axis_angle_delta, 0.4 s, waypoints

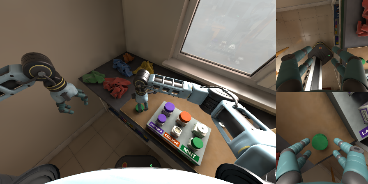R 433 -18 76, -1 -1 -100, -97 -23 1, 59, tips 19 -38 131, 19 38 131, -19 38 131, -19 -38 131. L 364 297 193, 1 0 -100, 68 -73 1, 51, tips 19 34 131, 19 -34 131, -19 -34 131, -19 34 131. Base. Head 0 51. Camera 130 2 582, 63 0 -78, 0 -100 0

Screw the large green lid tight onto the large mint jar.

right position: 0.6 0.7 -1.5; rotation: 0.18 -0.33 0.93 2.0; gripper: 5.9; thumb: 0.0 0.0 0.0; index: 0.0 0.0 0.0; middle: 0.0 0.0 0.0; ring: 0.0 0.0 0.0
left position: 0.0 0.0 0.0; gripper: 5.2; thumb: 0.0 0.0 0.0; index: 0.0 0.0 0.0; middle: 0.0 0.0 0.0; ring: 0.0 0.0 0.0
base: 0.0 0.0 0.0
